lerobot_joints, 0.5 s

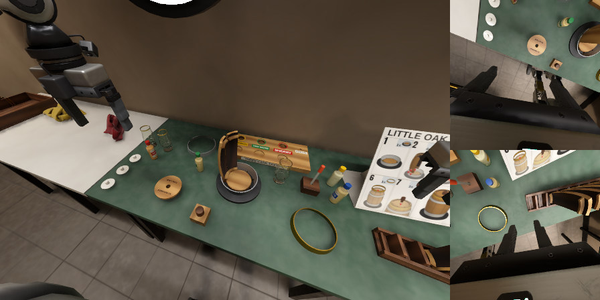R joints 129 81 -124 115 -88 97 46, 354 -399 259, -3 -12 -99, -23 -96 12, 36. L joints -21 118 31 109 117 -89 32, 374 345 349, 0 0 -100, 0 -100 0, 110. Torso joints 468. Base. Camera 121 13 546, 72 12 -69, 16 -99 0
{"right_j1.pos": 129.1, "right_j2.pos": 80.7, "right_j3.pos": -124.0, "right_j4.pos": 115.2, "right_j5.pos": -87.7, "right_j6.pos": 96.9, "right_j7.pos": 46.1, "right_grip.pos": 33, "left_j1.pos": -20.7, "left_j2.pos": 118.0, "left_j3.pos": 31.3, "left_j4.pos": 109.3, "left_j5.pos": 117.2, "left_j6.pos": -88.6, "left_j7.pos": 31.5, "left_grip.pos": 100, "t1.pos": 468.5, "forward.pos": 0.0, "left.pos": 0.0, "turn_left.pos": 0.0}

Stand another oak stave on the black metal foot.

{"right_j1.pos": 128.7, "right_j2.pos": 96.2, "right_j3.pos": -118.6, "right_j4.pos": 106.0, "right_j5.pos": -102.4, "right_j6.pos": 105.5, "right_j7.pos": 22.9, "right_grip.pos": 33, "left_j1.pos": -20.7, "left_j2.pos": 118.0, "left_j3.pos": 31.3, "left_j4.pos": 109.3, "left_j5.pos": 117.2, "left_j6.pos": -88.6, "left_j7.pos": 31.5, "left_grip.pos": 100, "t1.pos": 468.5, "forward.pos": 0.0, "left.pos": 0.0, "turn_left.pos": 0.0}
